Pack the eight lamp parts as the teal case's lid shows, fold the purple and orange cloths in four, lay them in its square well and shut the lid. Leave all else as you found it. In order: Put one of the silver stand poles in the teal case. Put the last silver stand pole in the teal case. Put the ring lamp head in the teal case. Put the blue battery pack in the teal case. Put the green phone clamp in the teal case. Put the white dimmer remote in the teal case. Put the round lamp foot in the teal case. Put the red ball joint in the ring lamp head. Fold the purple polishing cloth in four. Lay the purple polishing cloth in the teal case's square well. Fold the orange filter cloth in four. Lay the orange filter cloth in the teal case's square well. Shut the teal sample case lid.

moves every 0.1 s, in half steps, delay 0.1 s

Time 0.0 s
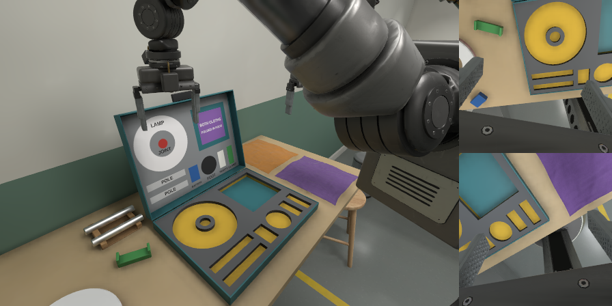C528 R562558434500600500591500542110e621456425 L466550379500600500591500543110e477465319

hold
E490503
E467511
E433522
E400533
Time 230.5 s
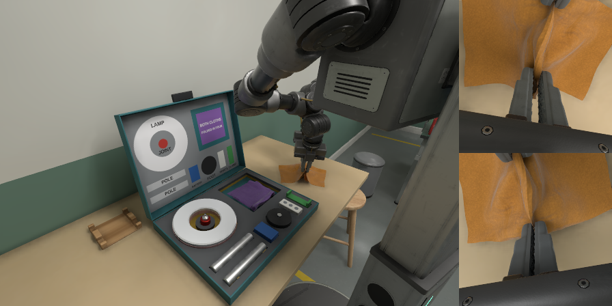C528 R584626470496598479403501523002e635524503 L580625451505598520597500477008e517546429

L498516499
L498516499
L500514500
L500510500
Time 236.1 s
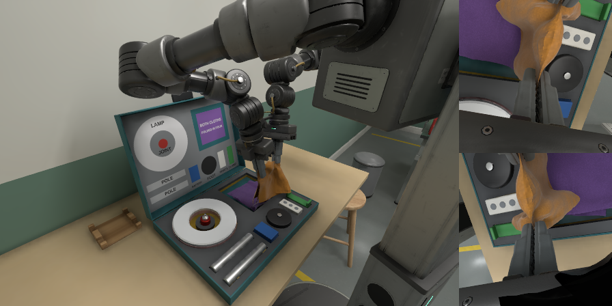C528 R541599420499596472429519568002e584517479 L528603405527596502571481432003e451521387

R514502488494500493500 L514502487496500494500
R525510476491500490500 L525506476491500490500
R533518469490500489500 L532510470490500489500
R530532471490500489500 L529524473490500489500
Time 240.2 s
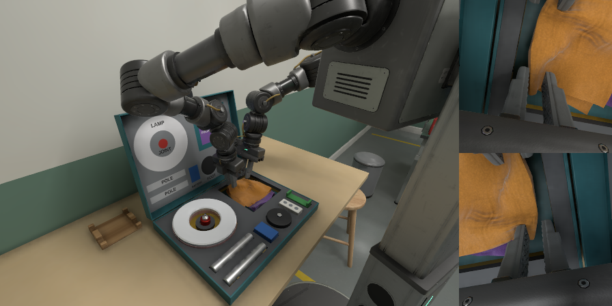C528 R517628443486598485427500569016e578528466 L504627428514598515573500431016e453530381

R504456495 L501454498
R514456488 L514456488
R520460483 L519460482
R518474484 L515474485
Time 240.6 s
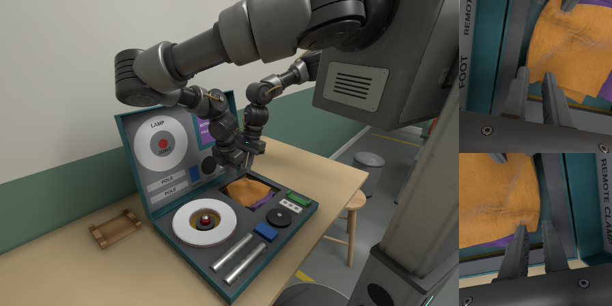C528 R518620442486598485427500569016e579524470 L504619428514598515573500431016e451524382

hold
hold
hold
hold
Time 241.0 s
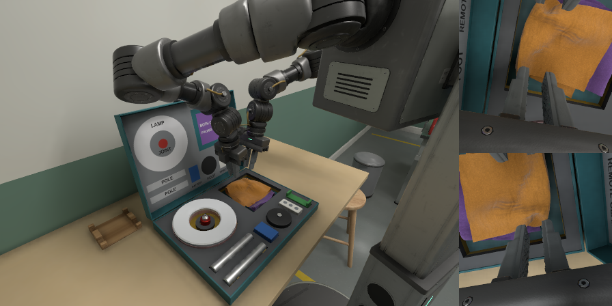C528 R520616440486598485427500569016e581522473 L506615426514598515573500431016e450523382

hold
L504500500
hold
hold
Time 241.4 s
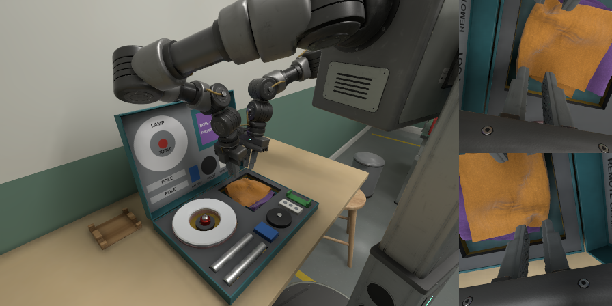C528 R520616440486598485427501569016e581522473 L506615426514598515573500431016e450523382

hold
R507492505497502503506 L496494489500500500503
R514484513492504508522 L490488474497500501514
R528470525487510516500 L478476449497500503500
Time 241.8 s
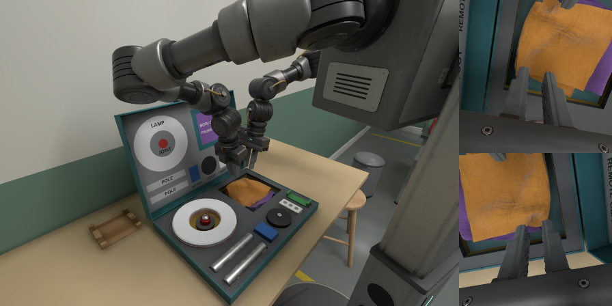C528 R521616441485598484428501569018e581522473 L506615425514598515573500431018e450523382

R540458533482514523530 L470466428493500506516
R547448542476516527500 L461460409492500508500
R545442543474516530518 L457458403492500508508
R537440546474516530500 L451462396492500508500e475454411
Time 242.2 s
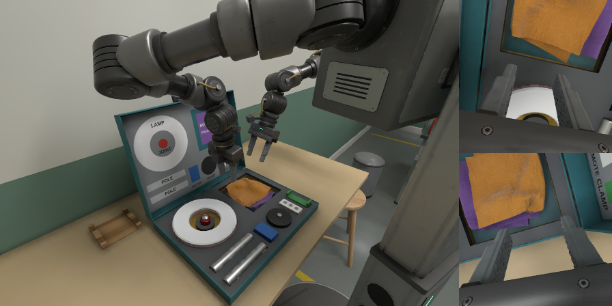C528 R528608447470592474434500575062e598523489 L500609411510599511573500431048e446518373

R526436546474516530500 L446466392493498506500
R511436546472516529500 L443476390493496506500
R501436548472516529500 L437484388494494504500
R489434550472516529500e581506519 L434490389494492504500
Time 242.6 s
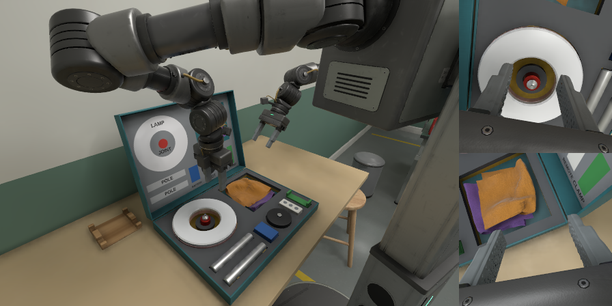C528 R532596456450579464443501582070e622525500 L490603391506600507574500432050e442510353

R482432553474516530500 L434492391497492503500
R477430553474516530500 L433494393497492503500
R476430555474518530500 L434494391497492503500
R474430554472518529500 L432494390497492503500
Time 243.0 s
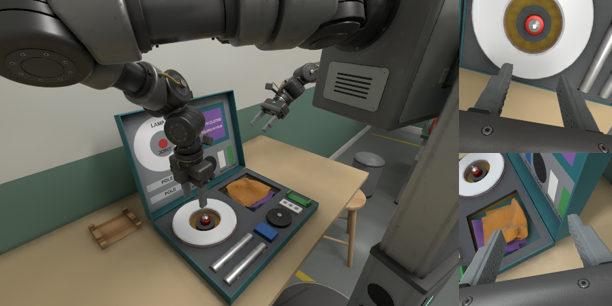C528 R529583466432560458451505587070e635526503 L477601370504600505577500436050e445501325

R473434552472516529500 L434494391497492503500
R464444548475516528500e518516494 L432494390496492505500e555454402
R452458540478514525500e495526487 L435494394494492504500
R439478530482512521500 L438494397497492503500
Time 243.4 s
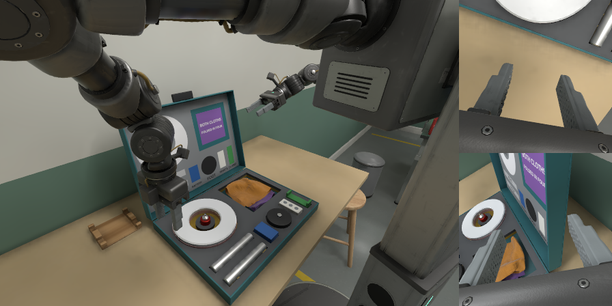C528 R523571476418539458459512591070e642530502 L464600349502600502580500440050e455491304

R433494519487510516500 L441494405497492503500
R443504510491508511500 L454496426497494503500
R462504503495504507500 L470498454
R483502504497502503500 L487498479
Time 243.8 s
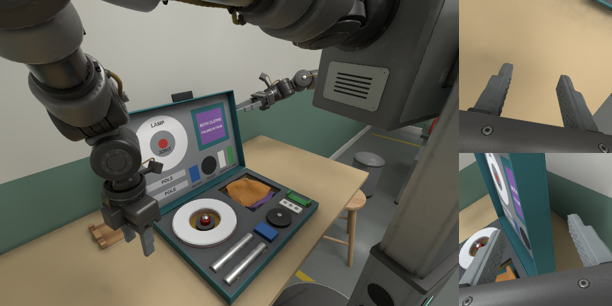C528 R512570479413527460463516591070e635535498 L454599333500600500583500444050e463485292

R495500502
L502498501500498500500
hold
L500500500
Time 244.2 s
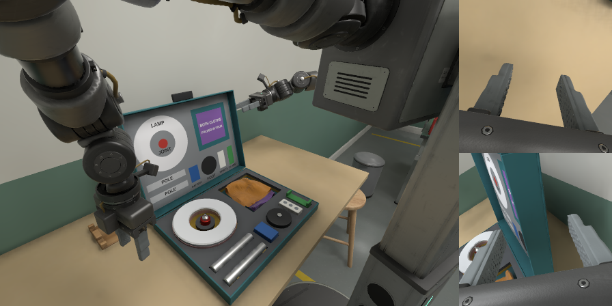C528 R510570479412526460463517591070e633537497 L453599331500600500583500445050e464484291

R493502497
R478508491
R463512484500500500496
R455514478
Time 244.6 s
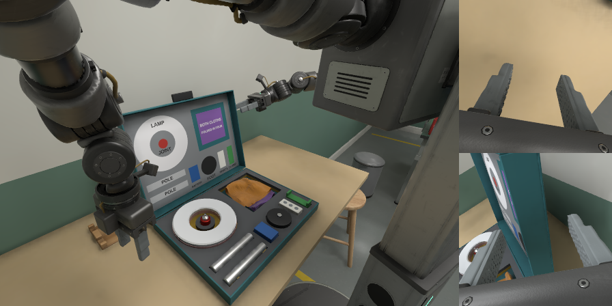C528 R508571478412526460463517591070e632537497 L453599331500600500583500445050e464484291

R451514477
R455514478500500500496
R463510484
R476506490500500500496
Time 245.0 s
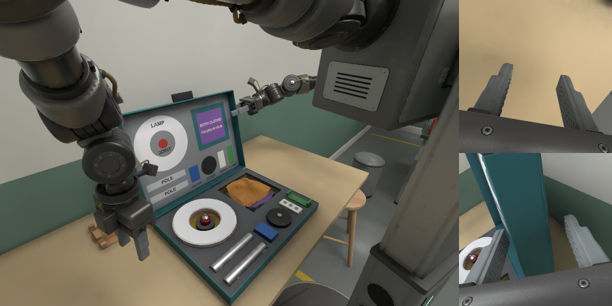C528 R499573474412526460463517591063e623539493 L453599331500600500583500445050e464484291

R492502492502500501500
R505498489506498502496
R519492482511496505500
R530488471518494510496
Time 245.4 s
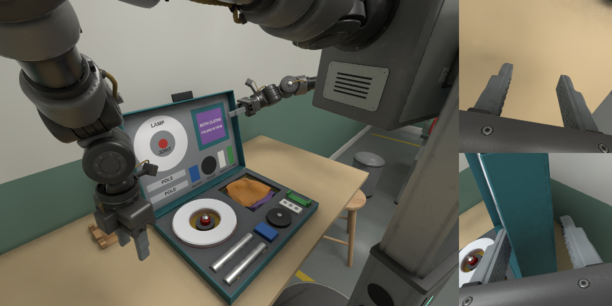C528 R498574472412526460462515591055e620539492 L453599331500600500583500445050e464484291

R543486462523492512500e545498517
R552486450528490516496
R559488443532488518500
R562492437533488519496
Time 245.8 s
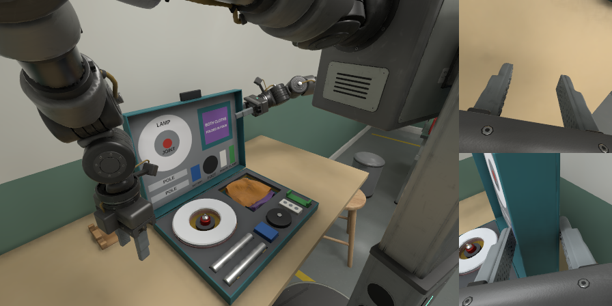C528 R506571465412525459457497590047e627539494 L453599332500600500583500445050e464484291

R564498436534488517500
R562504437532488516496
R561508439532486518500e545508502
R560514441532486518500
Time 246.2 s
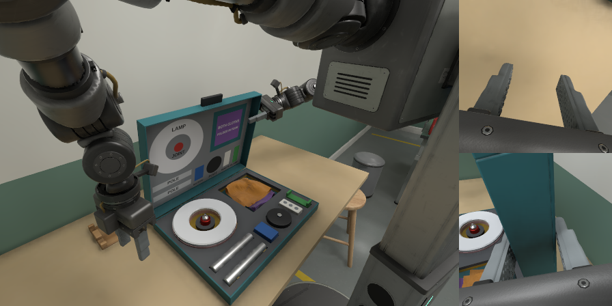C528 R518571453413525458452473584040e638541495 L453599331500600500583500445050e464484291

R562520442532488518500
R562526442532490518500
R559530445532490518500
R558536446532488518500
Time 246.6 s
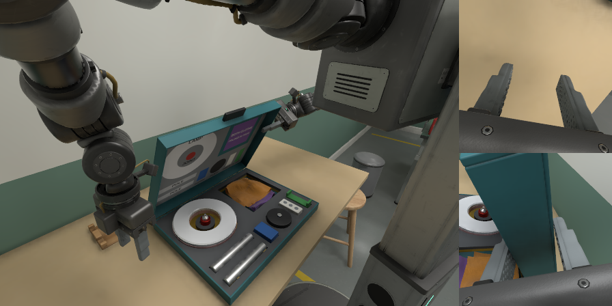C528 R529575442413523456451451572040e646544494 L453599331500600500583500445050e465484291

R554540449532488518500
R552546450530490517500e534526477
R550550454530490517500e532526477 L500500500
R548552455529490519500e528528475
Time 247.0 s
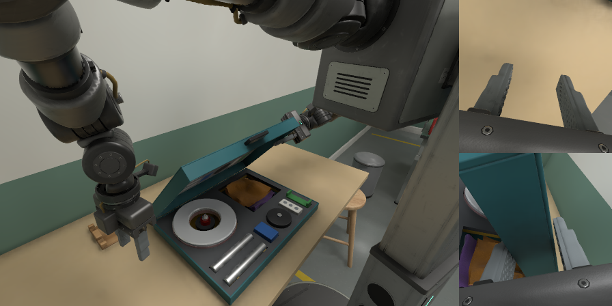C528 R540584431414522455453430554040e655551489 L453599331500600500583500445050e464484291

R543552462528490516500
R539554465529488514500
R537550470530486511504
R537550475533482510500
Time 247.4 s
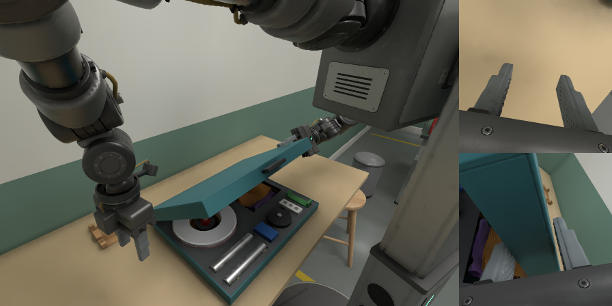C528 R547593425415522453458418539040e658555486 L453599331500600500583500445050e465484291

R535548478534480508508
R532548481533480505500
R529546482531480504503
R527548483531480504500
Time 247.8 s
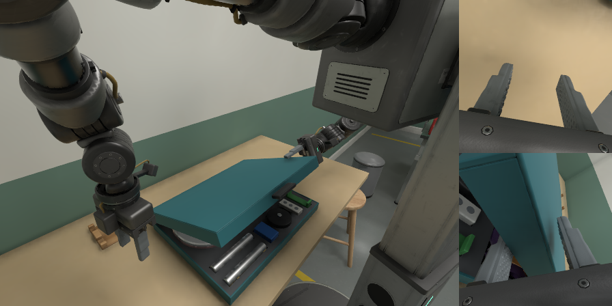C528 R553602420419529448459410515052e659555485 L453599331500600500583500445050e465484291

R525546487528482506500
R523542488524482504500
R517536492520486504504e484494506
R514528493516486503500e484494506
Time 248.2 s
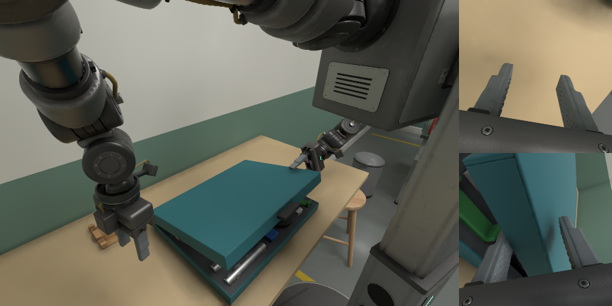C528 R558611418425535445461408494056e658555485 L453599331500600500583500445050e465484291

R508520497510492502500e489496504
R505508498504496500500e496500500
hold
R502498501
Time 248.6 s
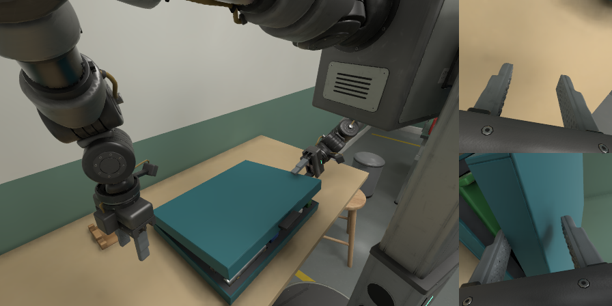C528 R559614417427538443463408486056e656555486 L453599331500600500583500445050e464484291

hold
R500500500500498500500
R503506499504496502500
R505514498508494501503
R508518497510492502500
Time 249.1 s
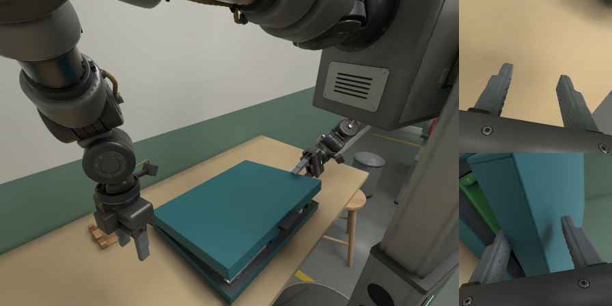C528 R560615417428539443463408484056e655555486 L453599331500600500583500445050e464484291

R508520497510492502504
R508518497510492502500
R507514499508492501500
R508510501506494501500
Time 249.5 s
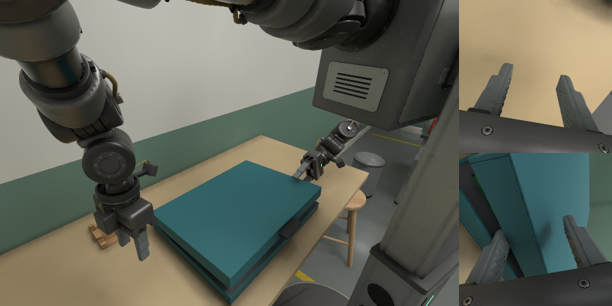C528 R561619416430541442466409476060e654555486 L453599331500600500583500445050e464484291

R507508503504496502500
R507504505
R508502506502500501500
R508500506502500501500
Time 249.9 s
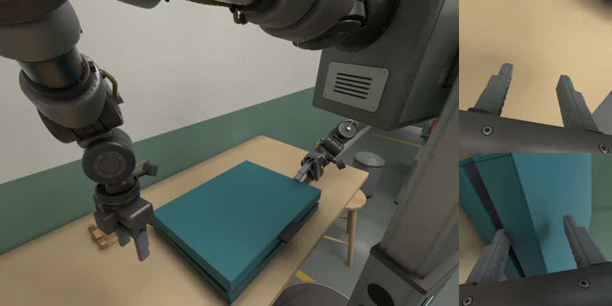C528 R562620417431542441467409473060e654555486 L453599331500600500583500445050e464484291

R509500504
R508502506502498501500
R508502506502498501500
R509500508
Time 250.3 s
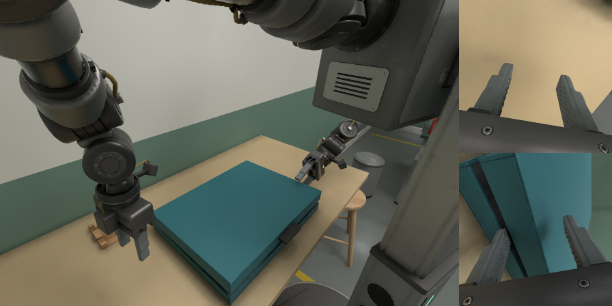C528 R564620418431543441468410472060e655554487 L453599331500600500583500445050e464484291

R509498508501500503500
R511496509
R510496507
R507496505
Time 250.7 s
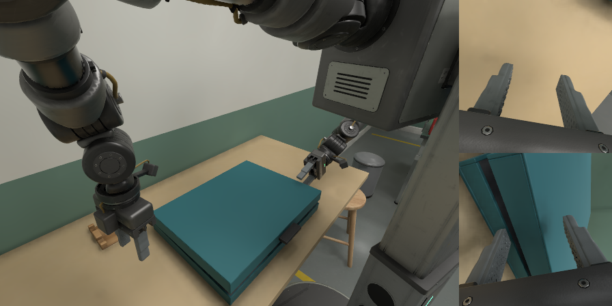C528 R565620419431542441469409471060e657553487 L453599331500600500583500445050e464484291

hold
hold
hold
R502490501504500495496
R504480502508498491500
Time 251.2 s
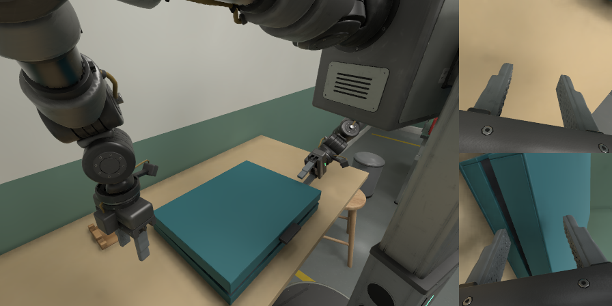C528 R566620420431542441469409471060e658553488 L453599331500600500583500445050e464484291

R504462500516498483500
R504454495523496477500
R502458481527496472500e439454535
R500470465530496470500
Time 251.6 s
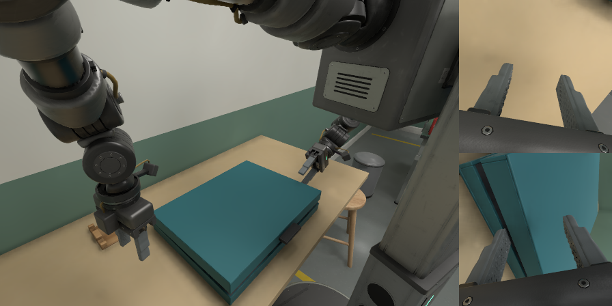C528 R567614420436554445461416463060e655547492 L453599331500600500583500445050e464484291

R498482449530496470496
R497488442530496470500
R495496441530496471496
R495504446529496473500
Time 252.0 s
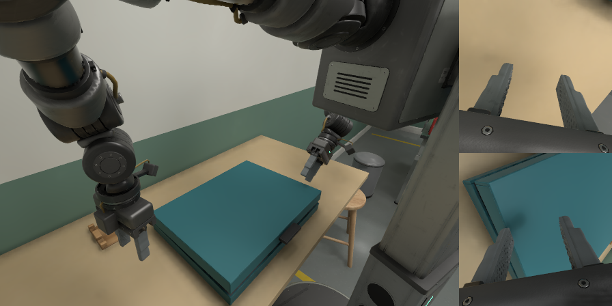C528 R566609410452577458446436445048e628540494 L453599331500600500583500445050e464484291

R493516456522498479496
R492528468515498485500
R493530480508500491496
R497524488505500493500e463502475
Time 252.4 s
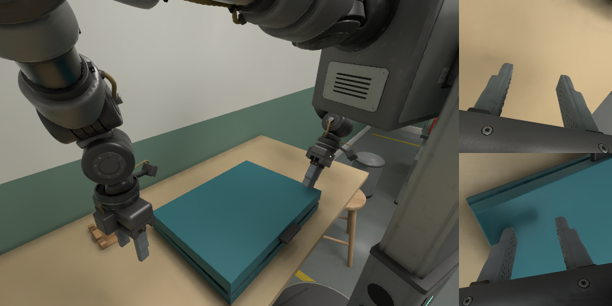C528 R565612403462587468440450437044e609538487 L453599331500600500583500445050e464484291

R500518496503500497496
R500518496
R500520496500500500496
R499518497
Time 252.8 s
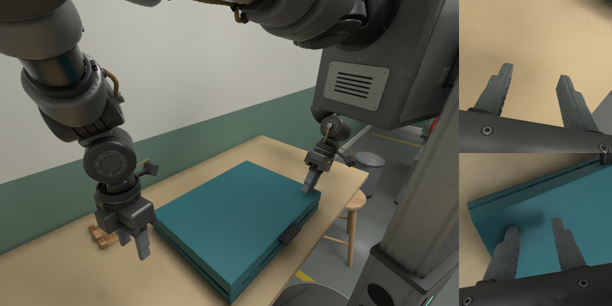C528 R565616402465589470439454436036e604539484 L453599331500600500583500445050e464484291

R497516497497500501496
R495516496
R495516496497500501496
R495518496
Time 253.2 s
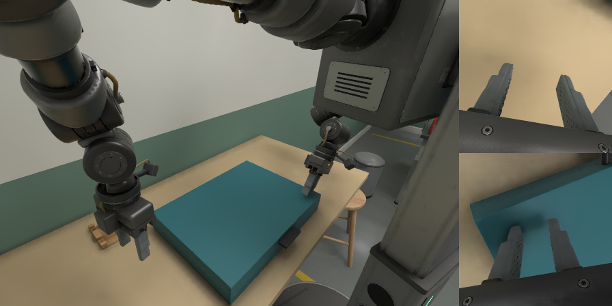C528 R565618402465589470439455435029e606540484 L453599331500600500583500445050e464484291

R495518496497500501496
R495518496
R493518495497500501496
hold
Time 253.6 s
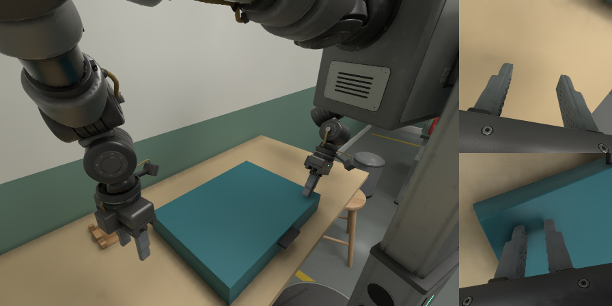C528 R565619402465589470439454435020e606541484 L454599331500600500583500445050e464484291

R493516495499500502496
hold
R493514495497500501497
hold
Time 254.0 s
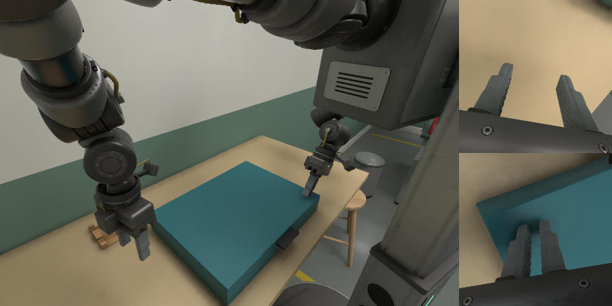C528 R565619402465589470439454435012e607541484 L453599331500600500583500445050e464484291

R493512495497500501497
hold
hold
R495508496
